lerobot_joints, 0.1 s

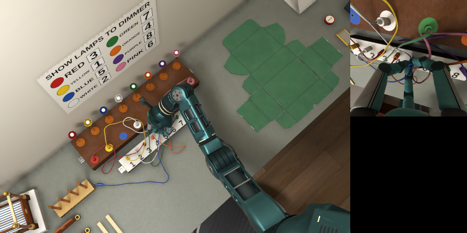R joints 36 48 58 49 -100 116, 560 -221 844, -3 22 -98, -73 -68 -13, 4, tips 0 -6 151, 16 9 152, -5 3 151. Torso joints 588. Base. Camera 352 89 2211, 13 -27 -96, -91 -41 0
{"j1.pos": 36.2, "j2.pos": 48.4, "j3.pos": 57.5, "j4.pos": 49.4, "j5.pos": -100.3, "j6.pos": 116.0, "grip.pos": 3, "thumb_x.pos": 0.0, "thumb_y.pos": -6.4, "thumb_z.pos": 151.0, "index_x.pos": 16.0, "index_y.pos": 9.2, "index_z.pos": 151.6, "middle_x.pos": -5.1, "middle_y.pos": 2.9, "middle_z.pos": 150.8, "t1.pos": 587.8, "forward.pos": 0.0, "left.pos": 0.0, "turn_left.pos": 0.0}

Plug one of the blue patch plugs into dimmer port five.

{"j1.pos": 36.2, "j2.pos": 48.3, "j3.pos": 57.1, "j4.pos": 49.4, "j5.pos": -100.0, "j6.pos": 115.6, "grip.pos": 12, "thumb_x.pos": 0.0, "thumb_y.pos": 13.9, "thumb_z.pos": 137.8, "index_x.pos": -11.2, "index_y.pos": -5.9, "index_z.pos": 133.4, "middle_x.pos": 20.0, "middle_y.pos": -12.1, "middle_z.pos": 129.6, "t1.pos": 587.8, "forward.pos": 0.0, "left.pos": 0.0, "turn_left.pos": 0.0}
